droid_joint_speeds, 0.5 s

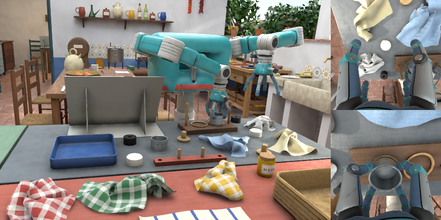R joints 92 15 -93 101 -93 70 64, 313 37 73, -1 0 -100, -76 -64 1, 61, tips 0 -38 123, 37 0 123, 0 36 123, -38 0 123. L joints 94 54 -82 104 -79 84 18, 447 174 218, 0 1 -100, 65 -76 -1, 126, tips 0 73 123, 73 0 123, 0 -73 123, -73 0 123. Torso joints 475. Base. Camera 1489 -644 452, -91 32 -26, 32 95 4

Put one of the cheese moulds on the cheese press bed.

[-0.02, -0.01, -0.02, -0.01, -0.02, -0.01, 0.00, 0.63, 0.000, 0.000, 0.000, 0.000, -0.002, 0.001, 0.000, 0.000, 0.000, -0.002, -0.002, 0.001, 0.00, 0.00, 0.00, 0.00, 0.00, 0.00, 0.00, 0.00, 0.000, 0.000, 0.000, 0.000, 0.000, 0.000, 0.000, 0.000, 0.000, 0.000, 0.000, 0.000, 0.000, 0.000, 0.000, 0.000]
